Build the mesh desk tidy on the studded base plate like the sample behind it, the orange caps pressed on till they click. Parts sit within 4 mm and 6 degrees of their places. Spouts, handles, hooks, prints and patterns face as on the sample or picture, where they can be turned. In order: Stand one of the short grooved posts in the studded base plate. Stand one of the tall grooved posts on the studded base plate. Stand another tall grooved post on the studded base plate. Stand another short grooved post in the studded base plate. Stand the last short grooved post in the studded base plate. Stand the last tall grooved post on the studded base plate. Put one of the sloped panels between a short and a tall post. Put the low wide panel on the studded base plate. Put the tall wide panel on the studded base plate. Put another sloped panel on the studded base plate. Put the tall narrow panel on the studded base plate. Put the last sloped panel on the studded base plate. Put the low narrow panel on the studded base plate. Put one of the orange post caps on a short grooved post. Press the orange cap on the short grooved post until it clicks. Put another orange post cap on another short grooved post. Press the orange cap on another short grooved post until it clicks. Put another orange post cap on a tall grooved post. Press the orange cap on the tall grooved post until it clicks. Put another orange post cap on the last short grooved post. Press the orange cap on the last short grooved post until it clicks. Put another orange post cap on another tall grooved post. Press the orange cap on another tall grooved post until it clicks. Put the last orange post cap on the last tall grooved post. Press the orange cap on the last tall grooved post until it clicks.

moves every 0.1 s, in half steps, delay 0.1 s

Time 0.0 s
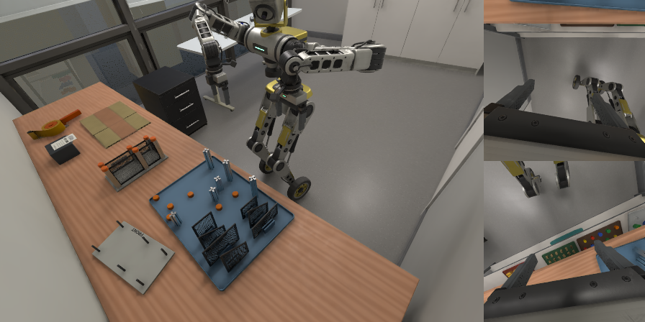C545 R459633490500600500555500417110e443561558 L528630428500600500445500583110e597588448

hold
R500494500 L500494500
R500480500e500482500 L500480500e500482500
R500468500e500466500 L500468500e500464500
R500464500e500460498 L500464500e500458500
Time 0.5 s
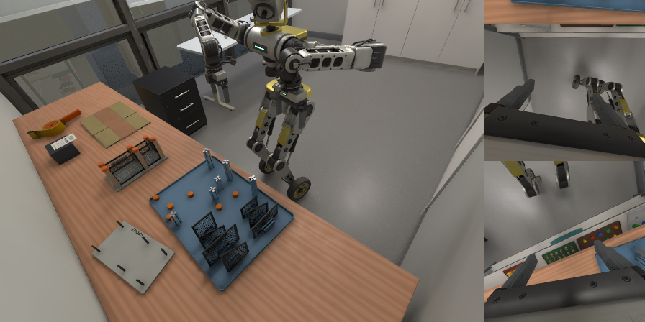C545 R459629490500600500555500417110e443560558 L528627428500600500445500583110e597587448

R500474500e500472498 L500474500e500470500
Le500486500
L500498500
hold
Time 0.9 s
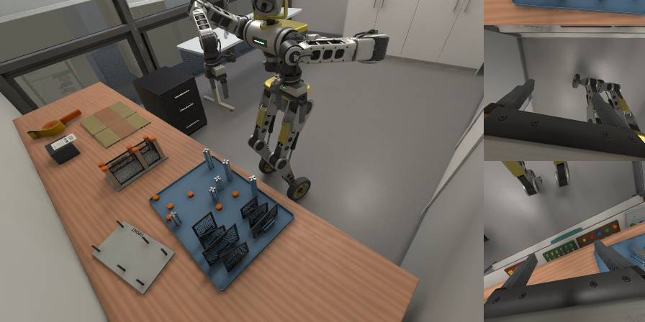C545 R459625490500600500555500417110e443554558 L528623428500600500445500583110e597580448

hold
hold
B500500504
B500500514
B500500528
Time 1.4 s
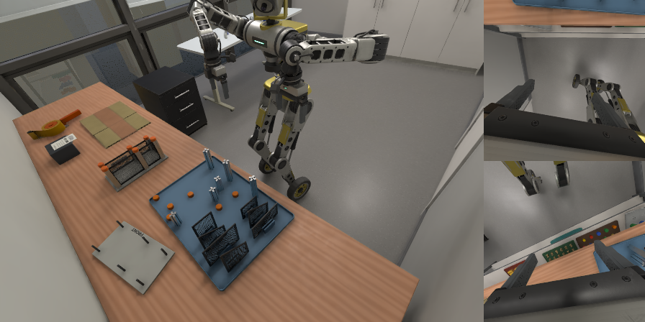C545 R459625489500600500556500417110e443554558 L529622428500600500444500583110e597580448

L502500500 B500500542
R502500498 L504500500 B500500554
B500500563
R502500500 B500500570
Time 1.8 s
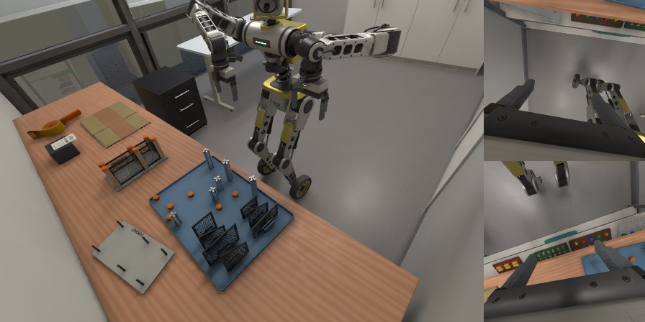C545 R469625480500600500566500425110e444554548 L547622429500600500434500575110e610580457

B500500574
L502500500 B500500575
B500500574
B500500569
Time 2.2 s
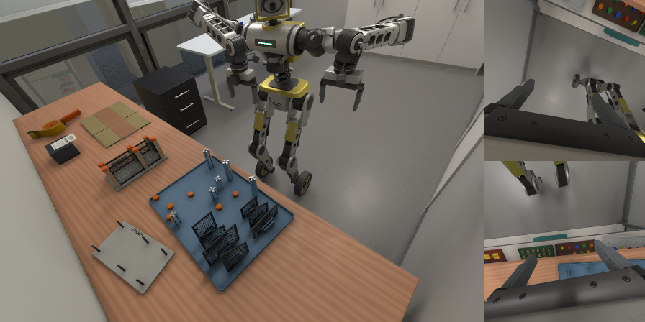C545 R488625468500600500581500442110e448554529 L576622436500600500419500558110e630580476

B500500561
L498500500 B500500551
B500500540
B500500527
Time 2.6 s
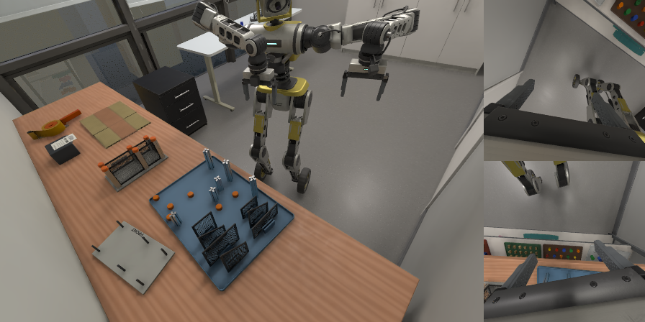C545 R505625462500600500590500457110e455554514 L596622445500600500410500543110e644580496

B500500513
R498500500 L496500498 B504500506
B514500510
B526500519
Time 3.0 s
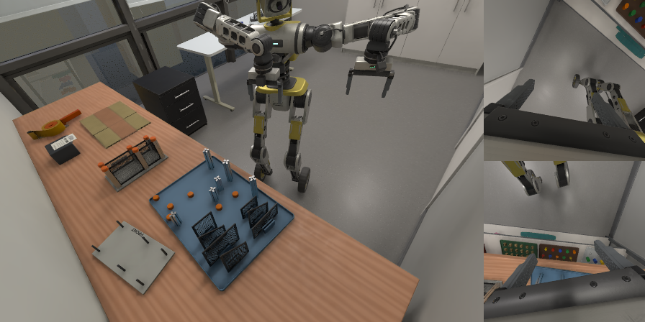C545 R508625460500600500592500460110e458554509 L600622447500600500408500540110e647580501

L502502496 B537501529
B547502537
B555502544
B561503548
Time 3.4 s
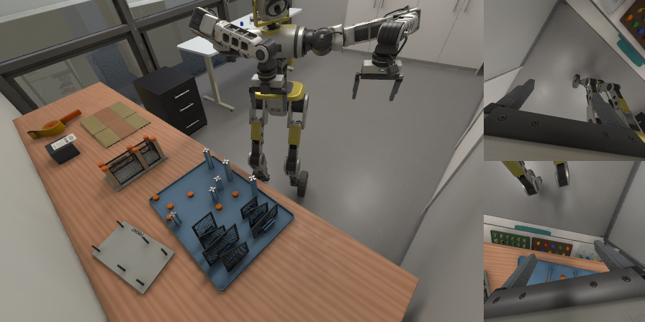C545 R512625443500600500595500469110e456554490 L605622438500600500405500531110e646580497

B565503552
R502500500 B566503553
B566503553
L500500502 B564503551
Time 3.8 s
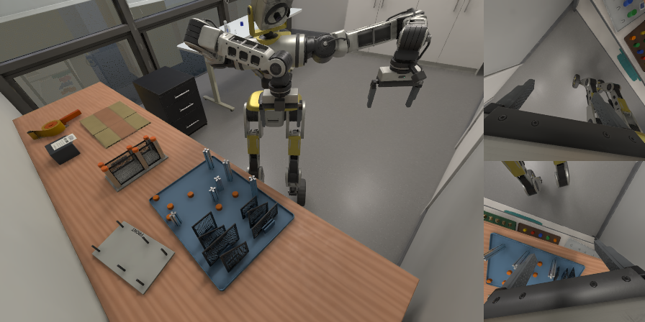C545 R521625414500600500599500484110e459554454 L613622424500600500401500516110e645580489

B560503548
B553503543
B545502536
B535501528
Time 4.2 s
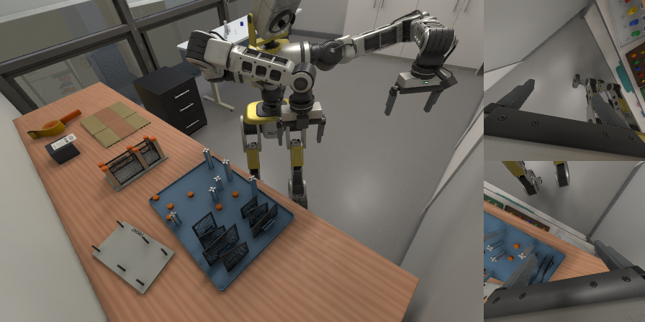C545 R533625391500600500600500498110e466554420 L623623413500600500400500502110e645580482

B525500520
B513500511
R498498502 L498498500
hold
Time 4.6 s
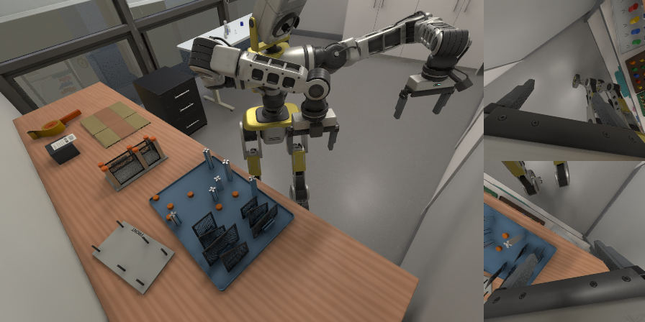C545 R538625382500600500600500503110e471554405 L627623409500600500400500497110e645580478

hold
hold
hold
R500486500500500500460
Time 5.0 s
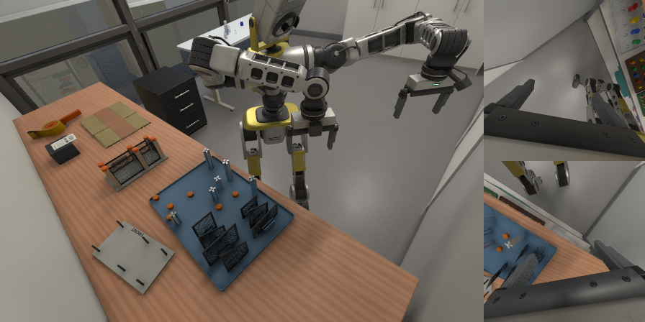C545 R537625383500600500600500503110e471554405 L626622410500600500400500497110e645580478

R498474500500502500460
R488476499500510500460
R476486496502518500460
R466494493504526500500
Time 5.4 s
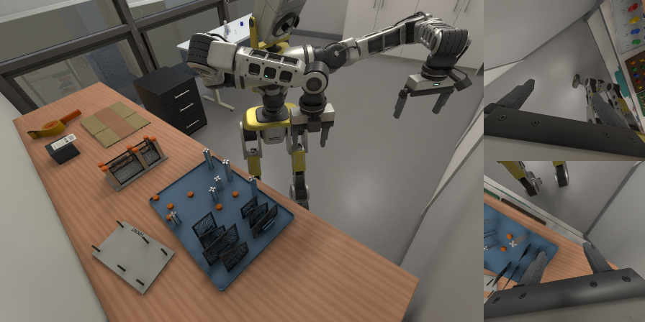C545 R536621383500600500600500498056e469552406 L626622410500600500400500497110e645580478

R461498493504532500500
R457502492504536498500
R455502492504536498500
R453504492504536498500e463488509
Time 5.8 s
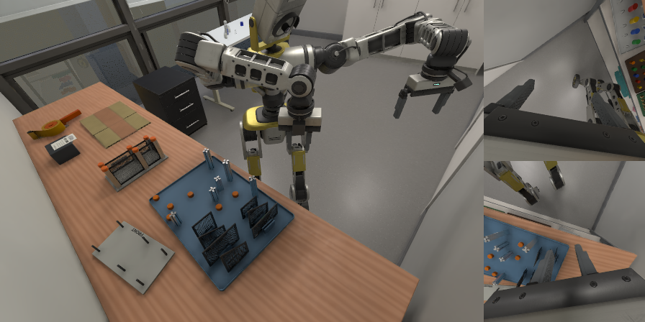C545 R527621381501600503597500474040e462551407 L626622410500600500400500497110e645580478

R455504492504538500500
R455506492504538500500
R455506490504538498500
R453506490502536498500
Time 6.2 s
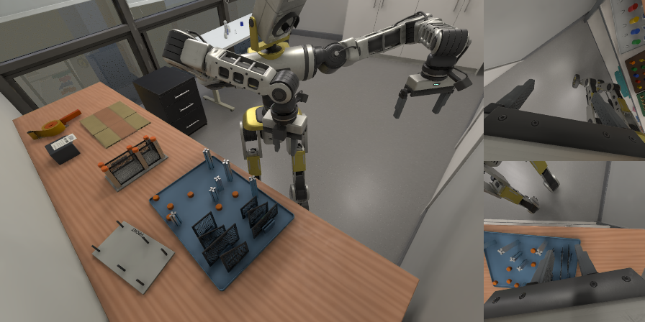C545 R517622379503600506586500449040e455549408 L626622410500600500400500497110e645580478

R455506492502536498500
R455508492502538498500
R455508490502538496500
R455508490502536496500e465494515
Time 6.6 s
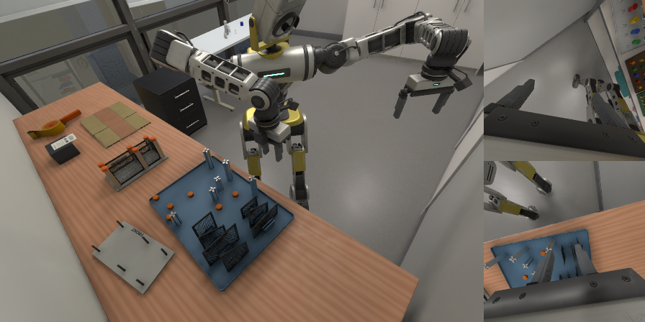C545 R507623377507600506568500427040e446549410 L626622410500600500400500497110e645580478

R455508490502536498500e461504513
R455508490502538498500e453514508
R455510490502538496500e447522505
R455510490502538496500e449524508
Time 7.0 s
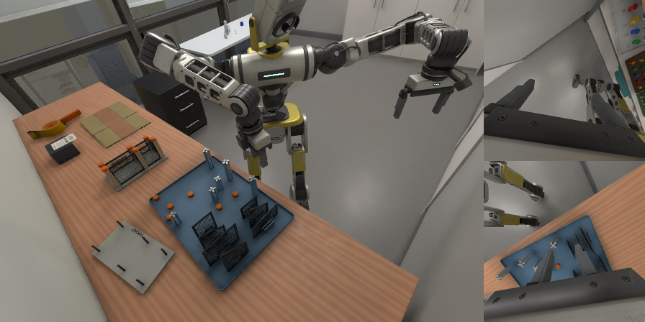C545 R497625375511599505545500411040e437550413 L626622410500600500400500497110e645581478

R455510490502536496500e449526510
R455508490500536498500e451526512
R455510490500536498500e455520514
R455510490500538496500e457524514
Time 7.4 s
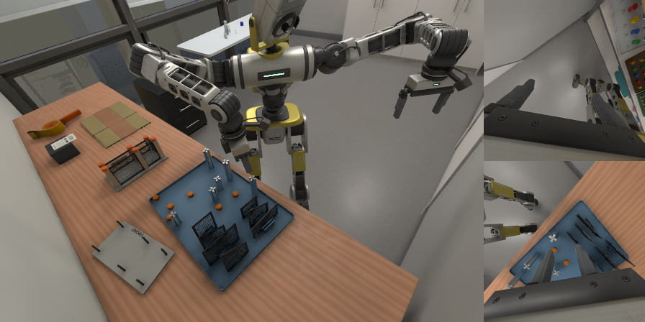C545 R488627373514599502519500402040e426555415 L626622410500600500400500497110e645581478

R455510490500538496500e456524518
R453512490500538496500e458524518
R453510488500536496500e460528519
R455510488500536496500e462524521
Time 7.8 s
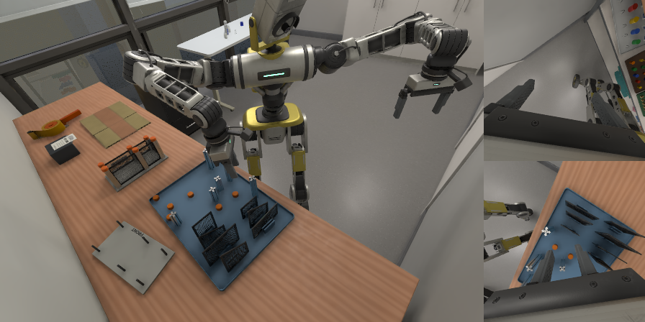C545 R478629371518598498491500400040e416560419 L626622410500600500400500497110e645580478

R455512488500538496500e464526521
R455512488498538498500e464528521
R453512490498536498500e466528523
R453512488498536496500e468530523
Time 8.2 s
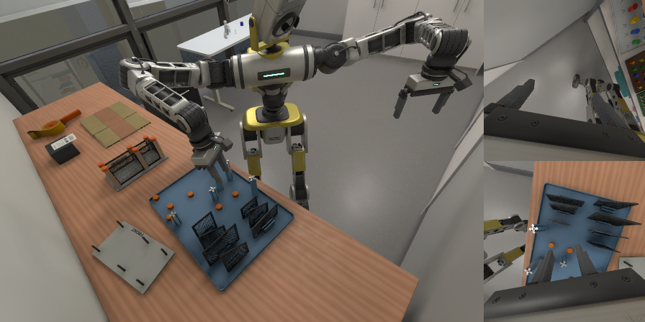C545 R468632368519598493464500407040e408566423 L626622410500600500400500497110e645580478

R453514488498538496500e470530523
R453514488498538498500
R453514488498538498500
R453512488496536498500e478524522
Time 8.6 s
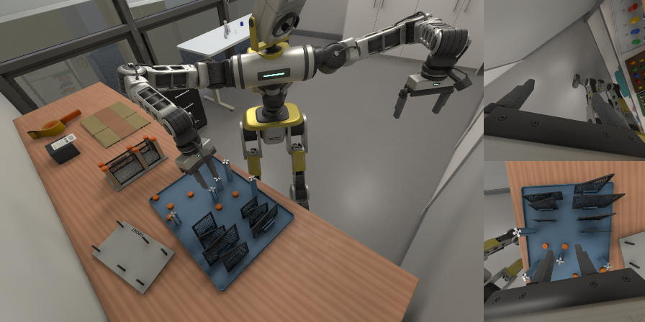C545 R457635366519597486439500421040e402572428 L626622410500600500400500497110e645580478

R453514488496536498500e478528522
R451516490496538498500
R451516488496538498500
R453516490498538498500
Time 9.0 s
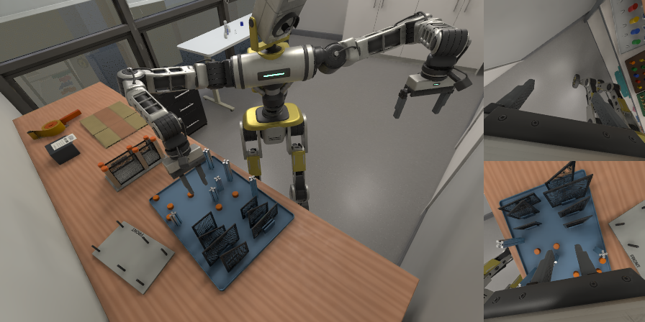C545 R447638363516596479420500441040e397577433 L626622410500600500400500497110e645581478

R453516490498538498500
R451518488496536500500
R451518488496536500500e489522515
R451520488496538500500
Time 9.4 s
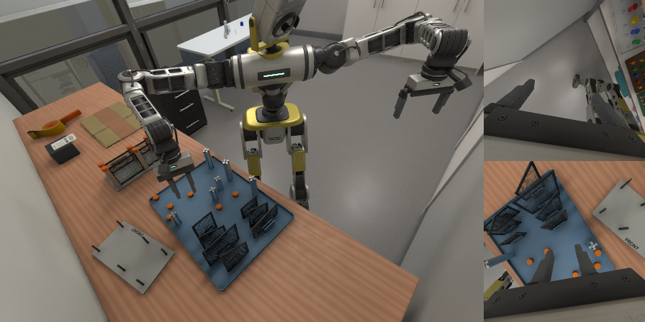C545 R437642361510596473406500465040e395580437 L626622410500600500400500497110e645581478

R449522489496538500500
R451524490496536500500
R451526490496536500500
R455528490496534500500
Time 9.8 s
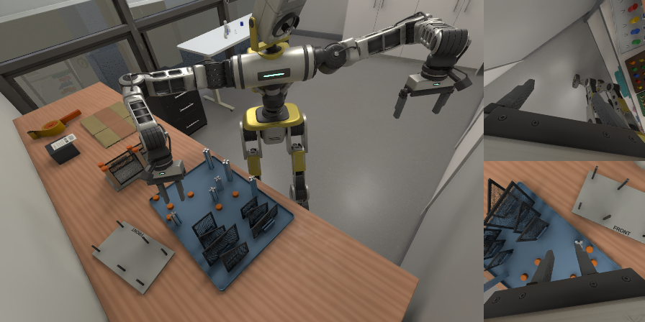C545 R426646359503595468400500492040e393584440 L626622410500600500400500497110e645581478

R461530493496530502500
R470530493498522502500
R478528496498516500500
R488522499
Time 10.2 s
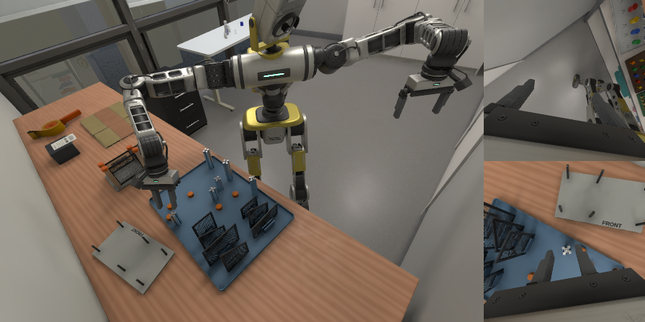C545 R418653357496594467401500512040e392586440 L626622410500600500400500497110e645581478

R496514500500504500500
hold
hold
hold
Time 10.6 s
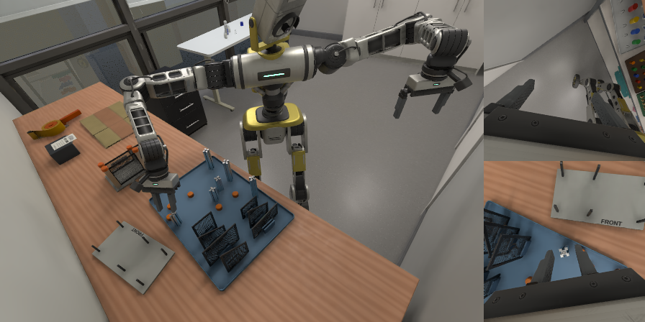C545 R417655357495594467401500515040e392587440 L626622410500600500400500497110e645581478

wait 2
R504524500498498500500
R506550499
R506568499500498500500
R504568498e506522482
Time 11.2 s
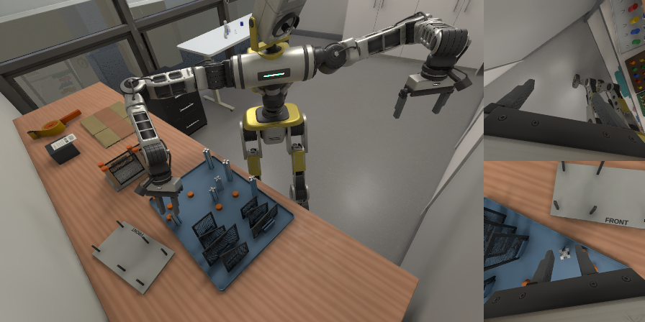C545 R418662357495594466401500514040e393588439 L626622410500600500400500497110e645581478

R502556500e503526488
R500538500e500520496
R500518500
hold
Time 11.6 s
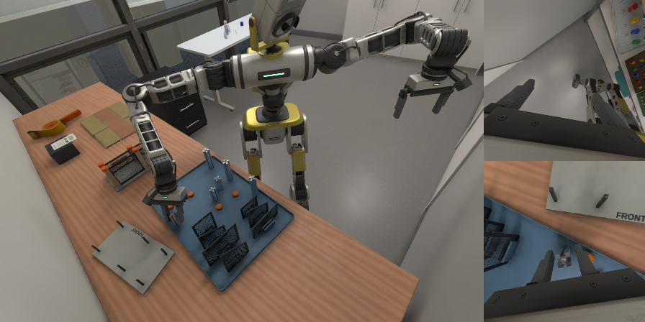C545 R418673357495594466401500514040e394592436 L626622410500600500400500497110e645580478

hold
R500498500500498500460
hold
hold
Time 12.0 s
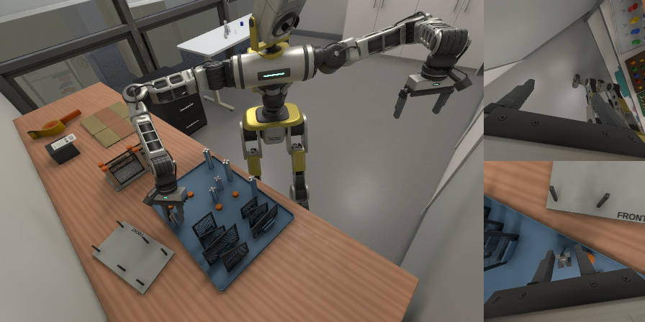C545 R419673357496594466401500513023e394593436 L626622410500600500400500497110e645580478

R500500500
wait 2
R498486500500502500500
R494470497
R479456484500510500500
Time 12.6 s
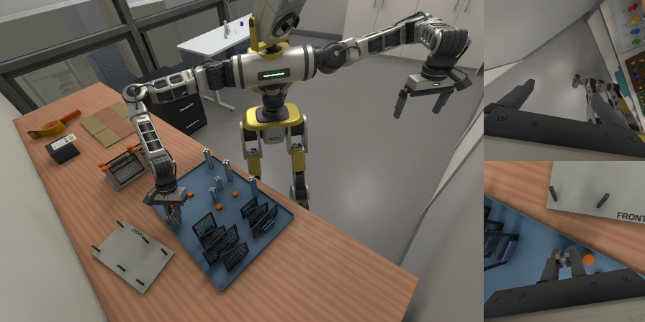C545 R418672357496594466401500513019e394592436 L626622410500600500400500497110e645580478

R458452470500520500500
R440454457500528500500
R428460448500532502500
R430470450500532502500
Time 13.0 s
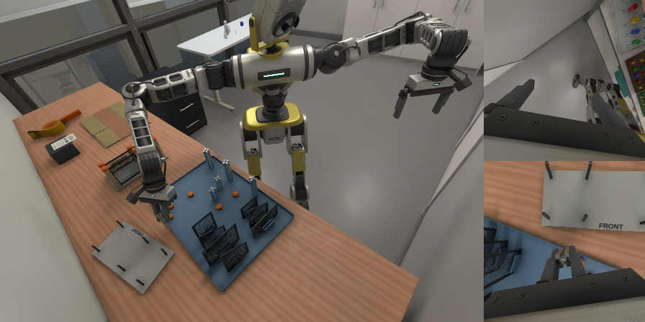C545 R410662351491594467403500526019e394590436 L626622410500600500400500497110e645580478

R438480456500528500500
R451490466500522500500e519494470
R464496475500516502500e516494475
R479500484498510502500
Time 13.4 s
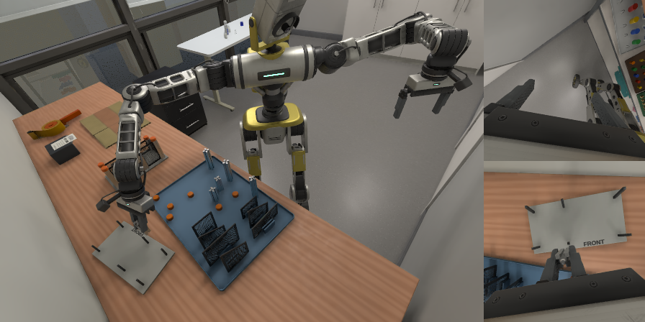C545 R397658342485594470411500545019e398589428 L626622410500600500400500497110e645580478

R491506493
R496504498500502500500
hold
hold
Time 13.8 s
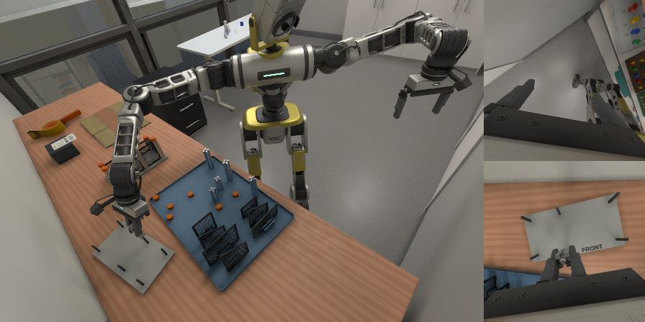C545 R394658340483594470413500550019e399589426 L626622410500600500400500497110e645580478

hold
hold
R500504500
R500506500
R500508500
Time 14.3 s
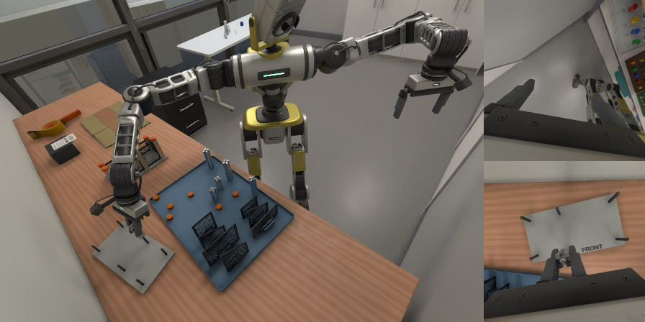C545 R394659340483594470413500550019e400589426 L626622410500600500400500497110e645580478

R500508500
R500510500
R500510500
R500512500
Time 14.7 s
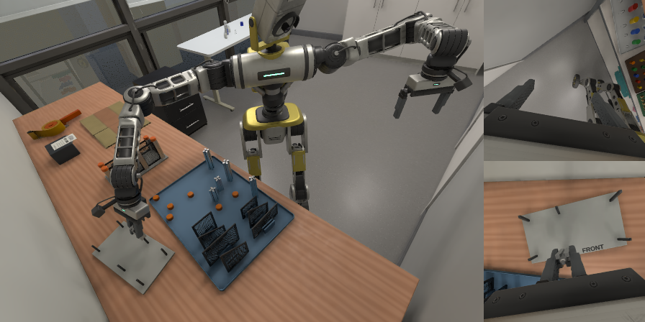C545 R394661340483594470413500550019e400590426 L626622410500600500400500497110e645580478

R500514500500500498500
R500512500
hold
hold
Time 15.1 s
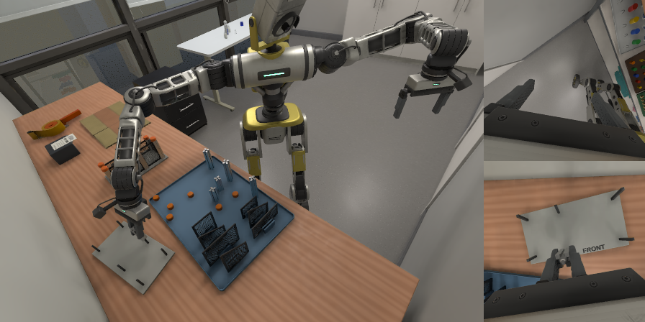C545 R394662340483594470413500550019e400591425 L626622410500600500400500497110e645580478

R500520500
R500536500500500500500
R500548500
R500550500
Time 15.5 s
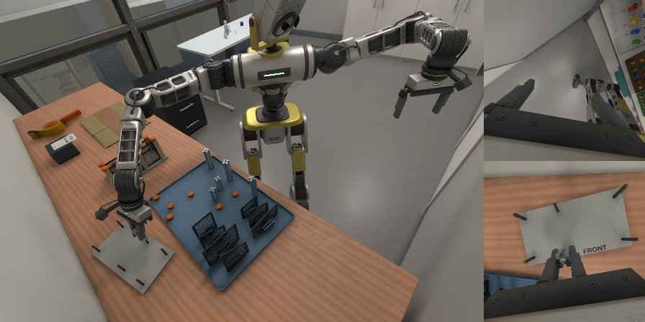C545 R394666340483594470413500550019e400592425 L626622410500600500400500497110e645580478

R500536500
hold
hold
hold
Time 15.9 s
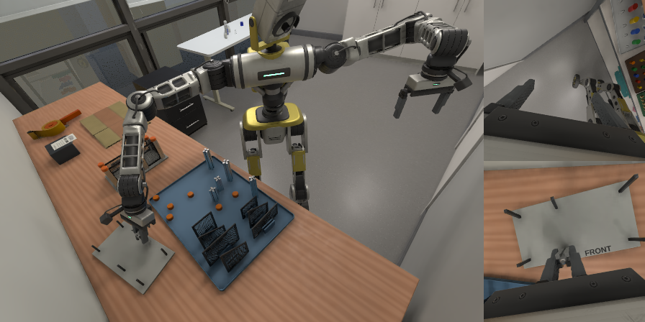C545 R394671340483594470413500550019e401594424 L626622410500600500400500497110e645580478

R508506503
R517506508500502500500
R531506515
R544506522502502496500
R548506522
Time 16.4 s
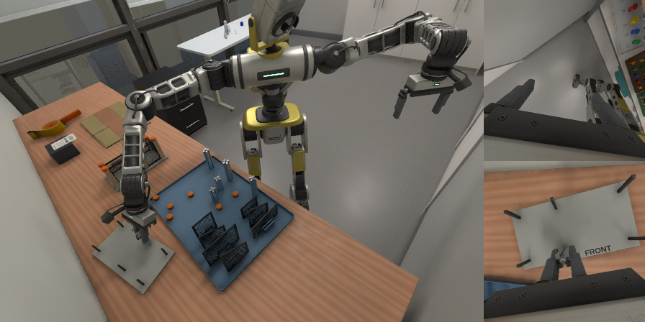C545 R394671340481593469414499551019e400594425 L626622409500600500400500497110e645580478

R547504518
R541502512
hold
hold
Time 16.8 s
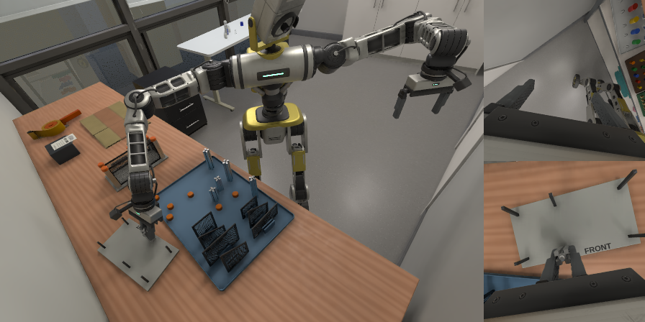C545 R398672343480593470415499553020e399593426 L626622409500600500400500497110e645580478

R524498502
hold
R510498499
R498498498
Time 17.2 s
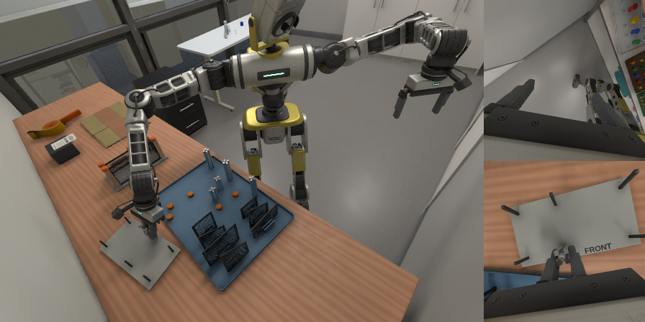C545 R400672344481594471415499552019e399593426 L626622410500600500400500497110e645580478

R496504498
R496512498
R496514498
hold
